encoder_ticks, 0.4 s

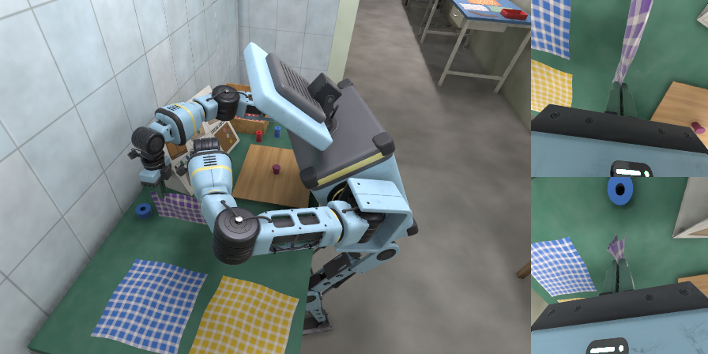R joints 131 5 -100 54 107 -86 67, 627 -30 159, 0 7 -100, -33 -94 -7, 2. L joints 130 16 -91 100 99 -93 65, 459 27 159, 1 6 -100, -31 -95 -6, 2. Torso joints 372. Base. Camera 394 718 912, -11 -72 -68, -99 13 3
3537,2107,910,2664,3266,1065,2814,2,3529,2232,1009,3184,3177,986,2790,2,372,0,0,2048

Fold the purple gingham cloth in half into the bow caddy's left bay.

3537,2139,959,2714,3280,1086,2741,0,3568,2174,1002,3155,3213,926,2914,0,372,0,0,2048
